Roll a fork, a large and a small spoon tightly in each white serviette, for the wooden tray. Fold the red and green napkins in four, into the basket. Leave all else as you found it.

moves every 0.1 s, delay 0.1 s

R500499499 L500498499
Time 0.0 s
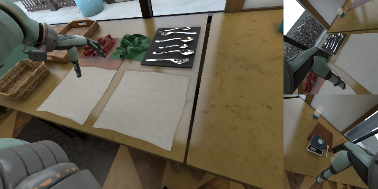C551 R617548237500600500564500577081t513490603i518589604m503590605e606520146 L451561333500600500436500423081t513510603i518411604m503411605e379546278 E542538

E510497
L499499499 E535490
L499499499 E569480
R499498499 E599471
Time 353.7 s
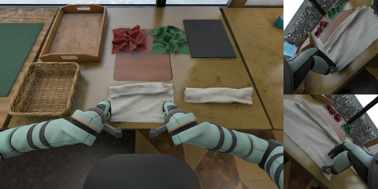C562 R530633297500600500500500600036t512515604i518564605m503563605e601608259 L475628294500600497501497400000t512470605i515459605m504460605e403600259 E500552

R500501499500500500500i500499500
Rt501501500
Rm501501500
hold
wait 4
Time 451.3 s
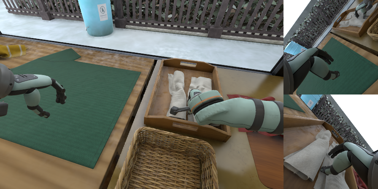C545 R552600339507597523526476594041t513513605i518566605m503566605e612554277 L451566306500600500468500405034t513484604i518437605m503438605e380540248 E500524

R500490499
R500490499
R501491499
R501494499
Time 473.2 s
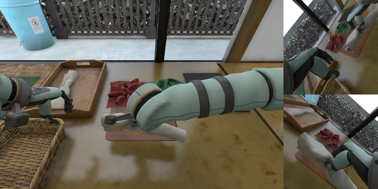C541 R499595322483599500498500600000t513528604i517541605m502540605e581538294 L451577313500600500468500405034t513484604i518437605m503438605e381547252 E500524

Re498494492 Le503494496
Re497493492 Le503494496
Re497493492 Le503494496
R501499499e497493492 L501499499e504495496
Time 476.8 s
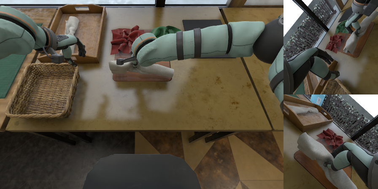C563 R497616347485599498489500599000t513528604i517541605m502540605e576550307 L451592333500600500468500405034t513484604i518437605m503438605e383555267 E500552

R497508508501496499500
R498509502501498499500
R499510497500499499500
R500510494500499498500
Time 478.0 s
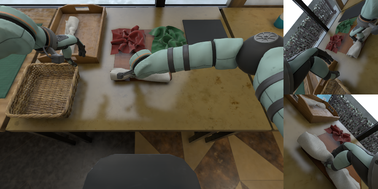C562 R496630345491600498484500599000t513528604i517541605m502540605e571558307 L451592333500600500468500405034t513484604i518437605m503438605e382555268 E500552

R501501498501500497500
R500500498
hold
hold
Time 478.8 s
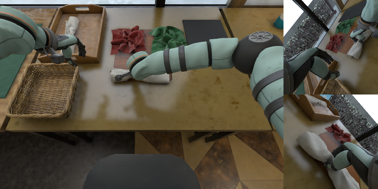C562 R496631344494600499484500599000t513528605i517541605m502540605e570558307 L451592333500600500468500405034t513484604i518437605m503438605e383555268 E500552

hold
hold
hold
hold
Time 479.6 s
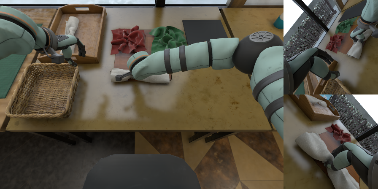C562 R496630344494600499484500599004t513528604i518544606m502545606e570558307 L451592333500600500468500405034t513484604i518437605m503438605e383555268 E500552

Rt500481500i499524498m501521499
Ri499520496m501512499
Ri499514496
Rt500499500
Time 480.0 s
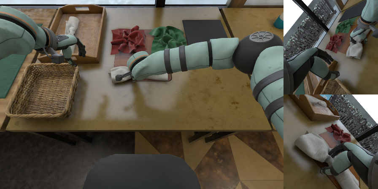C562 R496630344494600499484500599052t513507605i517573604m503570605e570558307 L451592333500600500468500405034t513484604i518437605m503438605e383555268 E500552

R501499499
Ri500498502
Ri501494503
Ri501493503
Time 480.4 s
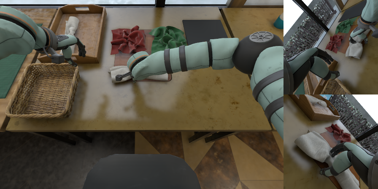C562 R496631344494600499484500599055t513507605i517578604m503571605e570558307 L451592333500600500468500405034t513484604i518437605m503438605e383555268 E500552

Ri501494501
R501499499i500495501
Ri500496500
Ri500496500
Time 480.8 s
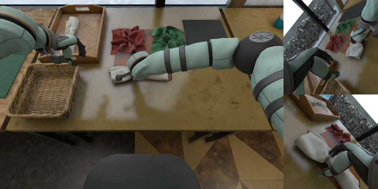C562 R496630344494600500484500599052t513507605i518573606m503571605e571558307 L451592333500600500468500405034t513484604i518437605m503438605e383555268 E500552

hold
hold
hold
hold
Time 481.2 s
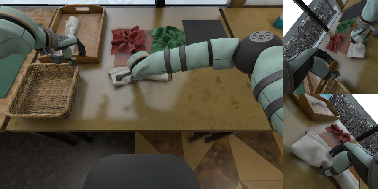C562 R496630344494600500484500599051t513507605i518571605m503571605e571558307 L451592333500600500468500405034t513484604i518437605m503438605e383555268 E500552

hold
hold
Ri499499500
R501499499
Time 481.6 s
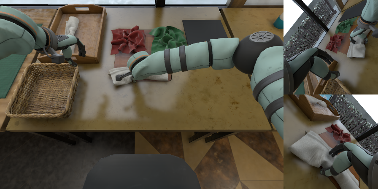C562 R496630344494600499484500599051t513507605i518570605m503571605e571558307 L451592333500600500468500405034t513484604i518437605m503438605e383555268 E500552

R501497499
R501494499i500501500
R501492499
R501491499
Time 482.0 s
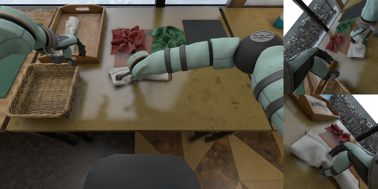C562 R496629344494600499484500599051t513507605i517570605m503571605e571557307 L451592333500600500468500405034t513484604i518437605m503438605e383555268 E500552

R501489499500500499500
R502487500500501498500
R502486500500502498500i500501500
R502485500500503498500
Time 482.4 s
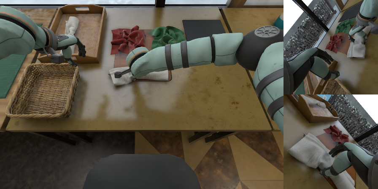C562 R496625344496600499485500599051t513507605i517571605m503571605e571554307 L451592333500600500468500405034t513484604i518437605m503438605e383555268 E500552

R503485500501503498500
R503486499501502498500
R509488501500502498500
R520493504500503499500e512492500
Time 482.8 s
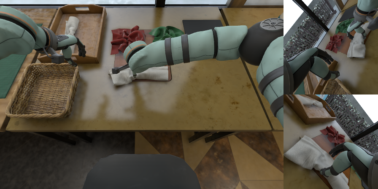C562 R498619345499600500488500599052t513507605i517571605m503571605e571550308 L451592333500600500468500405034t513484604i518437605m503438605e383555268 E500552

R528496506500503500500
R531497507500503500500 L501498499
R530497507500502500500
R530498506500502500500
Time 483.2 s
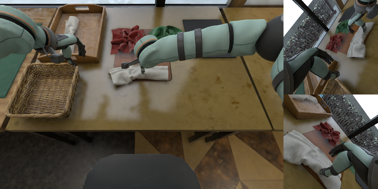C563 R509618348499600500493500600052t513507605i517571605m503571605e581548307 L451592333500600500468500405034t513484604i518437605m503438605e382554267 E500552

R530498506500503500500
R530497507500503500500
R530497507500503500500
R530498506500503500500e516495494
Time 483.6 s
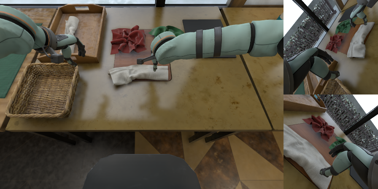C563 R522617352499600500497500600052t513507605i517571605m503571605e591547304 L451592333500600500468500405034t513484604i518437605m503438605e382555267 E500552

R523498504
R511498502
hold
hold
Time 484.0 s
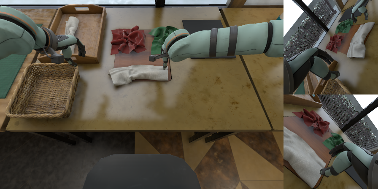C562 R530617354499600500499500600052t513507605i517572605m503571605e594545303 L451592333500600500468500405034t513484604i518437605m503438605e382555268 E500552

R500498499
R500498499500501500500
R499499499t500502500i500497500m500497500
R488502500t500508500i500492500m500491500
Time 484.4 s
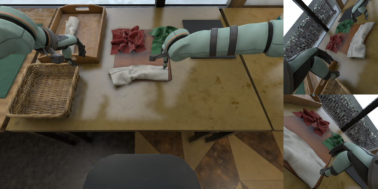C562 R529617354499600500499500600052t513507605i517571605m503571605e594545303 L451592333500600500468500405034t513484604i518437605m503438605e382555267 E500552

R476506501t500504500i500495500m500495500
R470508501t500505500m500499500
R469508501t500501500i500498500m500498500
R470508501t500504500i500495500m500495500
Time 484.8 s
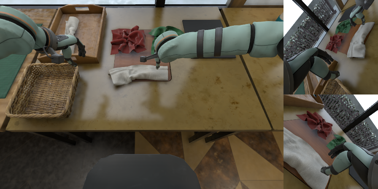C562 R519621354500600500499500600041t513512605i517566605m503566605e583550306 L451592333500600500468500405034t513484604i518437605m503438605e382555267 E500552

R472508501t500504500
R480508501t500505500i501496500
R488509500t500504499
R491510499t500508498i500495499m500497499
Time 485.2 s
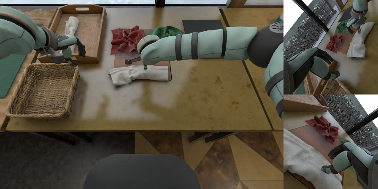C562 R508625355500600500500500600031t513517605i518561605m503561605e574554307 L451592333500600500468500405034t513484604i518437605m503438605e383555267 E500552

R492510499t500501500i500499500m500499500
R496507500i500501500
R499504499m500501500
R501503499
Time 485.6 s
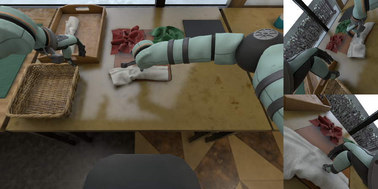C562 R505629355500600500499500600028t513519604i518559605m503560605e571557307 L451592333500600500468500405034t513484604i518437605m503438605e383555267 E500552

R502503499
R501503499e497500500
R500503499
hold
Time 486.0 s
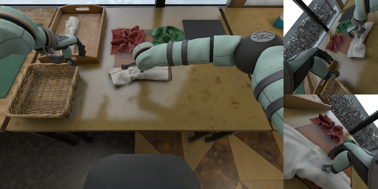C562 R505632355499600500499500600029t513519605i518560605m503560605e570558307 L451592333500600500468500405034t513484604i518437605m503438605e382555267 E500552

hold
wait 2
R501499499
R501500499
hold
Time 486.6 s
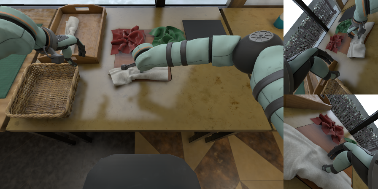C562 R505632355499600500499500600029t513519605i518560605m503560605e570558307 L451592333500600500468500405034t513484604i518437605m503438605e383555268 E500552

R501500499
hold
hold
hold
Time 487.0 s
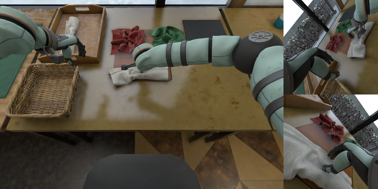C562 R505632356499600500499500600029t513518605i518560605m503560605e570558307 L451592333500600500468500405034t513484604i518437605m503438605e383555268 E500552

R501500499t500506500i500496500m500495500
hold
R501501499i500495500
Rt500506500i500495500m500495500
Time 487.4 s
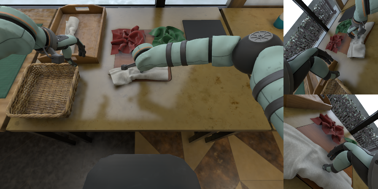C562 R505632356499600500499500600022t512522605i518557605m503556605e570558307 L451592333500600500468500405034t513484604i518437605m503438605e383555268 E500552

Ri500495500m500495500
R502501500t501506500i500495500m500495500
Rt501507499i500495500m500495500
Rt501502499i500495500m500495500
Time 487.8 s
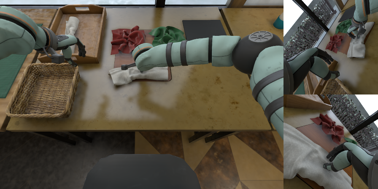C562 R505632356499600500499500600013t512525605i518551605m503550605e570558307 L451592333500600500468500405034t513484604i518437605m503438605e383555268 E500552

Ri500495500m500495500
Ri500495500m500495500
Ri500495500m500495500
Ri500494499m500495500
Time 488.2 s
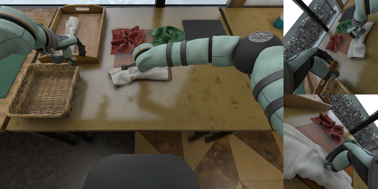C562 R505632356499600500499500600006t513526604i518545606m503544605e570558307 L451592333500600500468500405034t513484604i518437605m503438605e383555268 E500552

Ri500494499m500495500
R501501499i500495499m500495500
Rt500502500i499500500m500499499
Rt501508498i499496498m501498498
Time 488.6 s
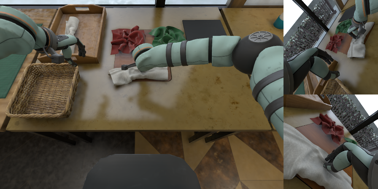C562 R505632356499600500499500600002t513525604i518540605m503539606e570558307 L451592333500600500468500405034t513484604i518437605m503438605e383555268 E500552

R501502499t501514496i499493497m501496497
Rt502515496i499492497
hold
hold
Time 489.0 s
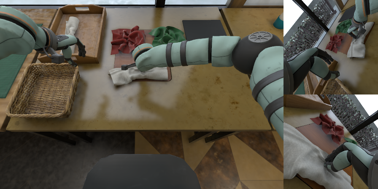C562 R505632356499600500499500600000t513528604i517538604m504538604e570558307 L451592333500600500468500405034t513484604i518437605m503438605e383555268 E500552

Rt501514496i499494497m500496499
R501501499
Ri500493497
Rt502513496m500496498
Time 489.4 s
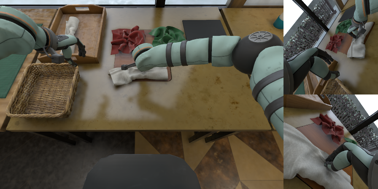C562 R505632356499600500499500600000t512529604i516539604m504538605e570558307 L451592333500600500468500405034t513484604i518437605m503438605e383555268 E500552

hold
Rt501514495m500496498
Ri499492496
R501501499
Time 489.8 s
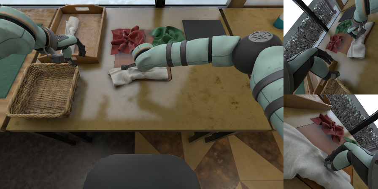C562 R505632356499600500499500600000t513529604i519538604m503536604e570558307 L451592333500600500468500405034t513484604i518437605m503438605e383555268 E500552

hold
Ri496494497
hold
Ri497493497
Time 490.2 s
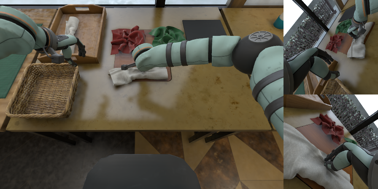C562 R505632356499600500499500600000t512530604i517538604m503537604e570558307 L451592333500600500468500405034t513484604i518437605m503438605e383555268 E500552

hold
hold
R501498499500499499500
R501494499
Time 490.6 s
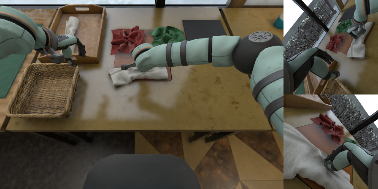C562 R505632355500600500499500600000t513529604i519537604m503536604e570558307 L451592333500600500468500405034t513484604i518437605m503438605e382555268 E500552

R501492498502500500500
R501490497503500500500
R501490497503500500500
R500490497503500500500
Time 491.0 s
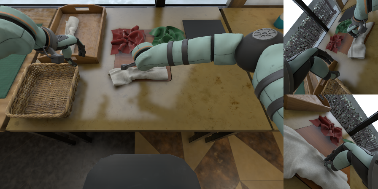C562 R505629355500600503498497600000t513529604i519537604m503536604e571556307 L451592333500600500468500405034t513484604i518437605m503438605e382555267 E500552

R501490497503500500500
R501491497503500500500
R501494498
hold
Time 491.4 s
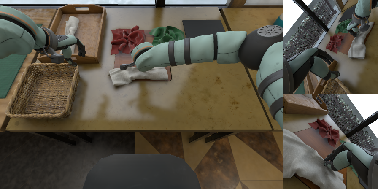C562 R505626354500600507499493600000t513529604i519537604m503536604e572555307 L451592333500600500468500405034t513484604i518437605m503438605e383555267 E500552

hold
hold
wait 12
R501494496502500500500
R501489492503500501500
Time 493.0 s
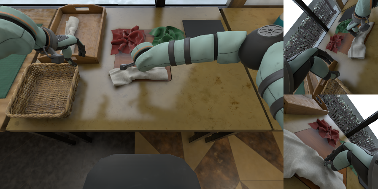C562 R505625354501600508498492600000t513529604i519537604m503536604e573554307 L451592333500600500468500405034t513484604i518437605m503438605e383555267 E500552

R501488491503500501500
R501488491503500500500
R500488491503500500500
R500488491503500500500
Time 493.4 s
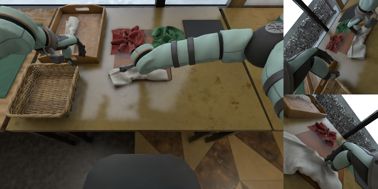C562 R505620350500599513498487599000t513529604i519537604m503536604e575552307 L451592333500600500468500405034t513484604i518437605m503438605e382555268 E500552

R501489489503500500500
R501491487504500500500e500495501
R501492486505500500500
R501491485505500500500
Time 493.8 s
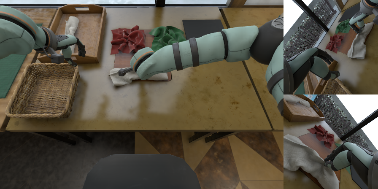C563 R505616345500598519498481598000t513529604i519537604m503536604e576550307 L451592333500600500468500405034t513484604i518437605m503438605e382555267 E500552

R501491485504500500500
R501492485504500500500
R501495485504500500500
R501499484503500500500
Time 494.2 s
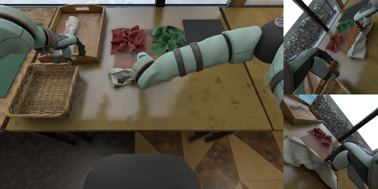C563 R505613339499597525498475597000t513529604i519537604m503536604e576550307 L451592333500600500468500405034t513484604i518437605m503438605e382555267 E500552

R501500484503500500500
R501500484503500500500e496503500
R500500483503501500500
R500500484503501499500
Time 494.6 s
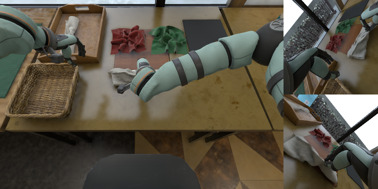C562 R505614333499596530499470596000t513529604i519537604m503536604e575552307 L451592333500600500468500405034t513484604i518437605m503438605e382555267 E500552

R501499490
hold
hold
hold
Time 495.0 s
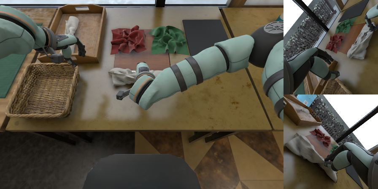C562 R506614330500595531499469595000t513529604i519537604m503536604e574553307 L451592333500600500468500405034t513484604i518437605m503438605e383555268 E500552

hold
hold
R501501493
R501503486
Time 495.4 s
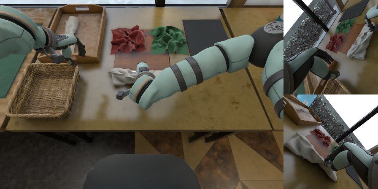C562 R506614329500595531499469595000t513529604i519537604m503536604e574553307 L451592333500600500468500405034t513484604i518437605m503438605e383555267 E500552

R501504483
R501503483e501513497
R501503484e504521495
R500504484e505526494
